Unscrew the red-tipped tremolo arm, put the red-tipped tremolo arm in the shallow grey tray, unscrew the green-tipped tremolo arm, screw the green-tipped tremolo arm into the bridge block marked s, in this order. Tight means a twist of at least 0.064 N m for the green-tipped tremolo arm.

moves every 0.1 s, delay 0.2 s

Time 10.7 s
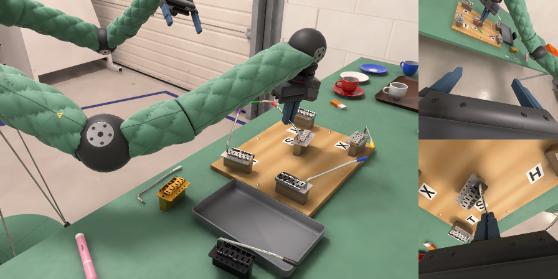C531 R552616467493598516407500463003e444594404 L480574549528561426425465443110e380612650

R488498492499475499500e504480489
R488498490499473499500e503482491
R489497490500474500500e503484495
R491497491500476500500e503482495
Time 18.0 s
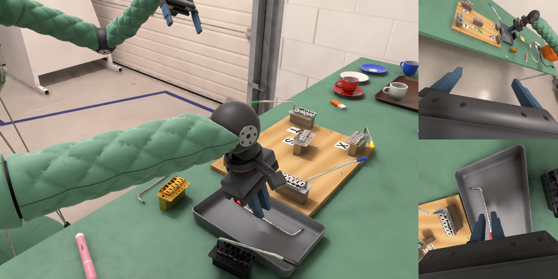C531 R526624389531595509435528429013e394572330 L480574548528561426425465443110e380612650

R501440512498496499500
R505455532497489495500
R508475551495483492500
R510492562493479491500
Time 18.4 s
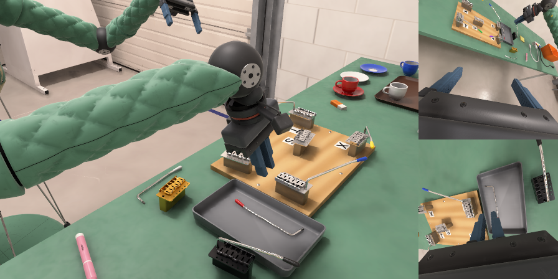C531 R527599392532594509439528426013e396566330 L480574548528561426425465443110e380612650

R510499565492478490500e531511526
R510502566491478490500e530512527
R509502565491478490500e531511529
R509503566490478490500
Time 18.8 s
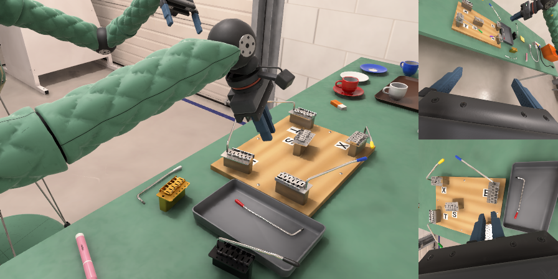C531 R532596418542590510468525409013e406569338 L480574548528561426425465443110e380612650

R510502565490479489500
R509503564490480489500
R509502560490481490500
R507501549491484492500
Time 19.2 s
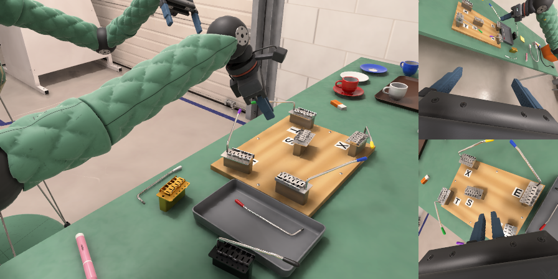C531 R536598445551585512502513401013e418573349 L480574548528561426425465443110e380612650

R504500535494489494500
R501499518497494496500
hold
hold
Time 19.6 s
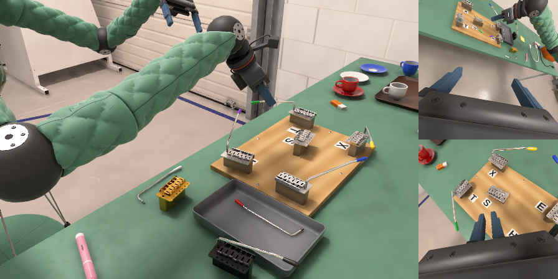C531 R539600464557581513522500403013e427576360 L480574548528561426425465443110e380612650

hold
hold
R499498501
hold
R498498500
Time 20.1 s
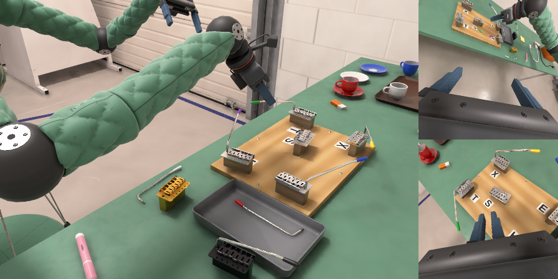C531 R539600465558581514523500403013e427576361 L480574548528561426425465443110e380612650

hold
hold
hold
R502501511500500502486
R506504522499500504500e519502526
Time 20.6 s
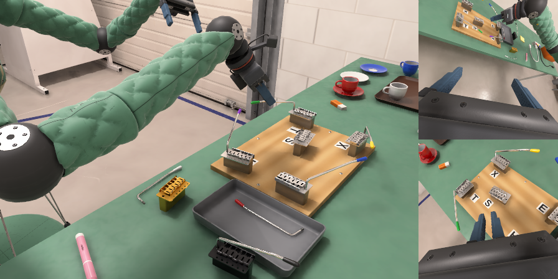C531 R539600464558580514523500403013e427576361 L480574548528561426425466443110e380612650

R510507536498500506500e527502539
R512508545498500507500
R513510551498500508500
R514511550498500508500 L498498501
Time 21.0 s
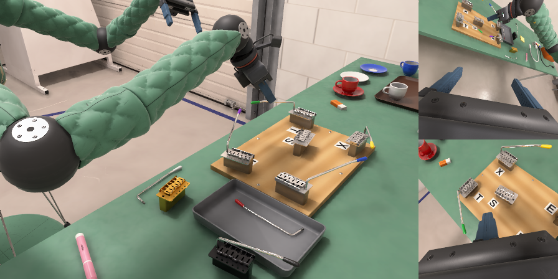C531 R542602472553584513523500403000e433576369 L480574548528561426425466443110e380612650

R514510549498500508500
R512512546498500507500
R508519531498500505500
R505524512
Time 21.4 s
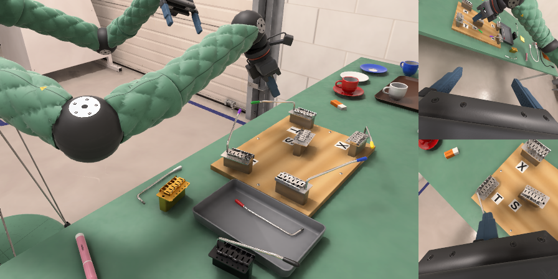C531 R549607493542590511523500403000e445577391 L480574548528561426425465443110e380612650

R504519493500501500500 L499498498
R506509482
R511502474501501499500
R518500471502502498500 L499499500
